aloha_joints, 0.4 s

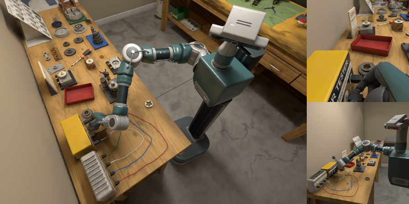R joints 99 13 -120 79 -125 88 -3, 700 -83 57, 67 1 -74, 2 -100 0, 3, tips 15 34 124, 16 58 126, 7 45 62, -10 44 56, -22 42 51. Torso joints 658. Base. Camera 551 349 849, -24 -48 -85, -91 41 3
[1.732, 0.228, -2.091, 1.383, -2.186, 1.542, -0.060, 0.03, 0.015, 0.034, 0.124, 0.016, 0.058, 0.126, 0.007, 0.045, 0.062, -0.010, 0.044, 0.056, -0.022, 0.042, 0.051, 0.658, 0.000, 0.000, 0.000]

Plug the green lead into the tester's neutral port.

[1.740, 0.252, -2.098, 1.407, -2.211, 1.499, -0.087, 0.00, 0.023, 0.066, 0.109, 0.023, 0.025, 0.108, 0.007, 0.045, 0.062, -0.010, 0.044, 0.056, -0.021, 0.042, 0.050, 0.658, 0.000, 0.000, 0.000]
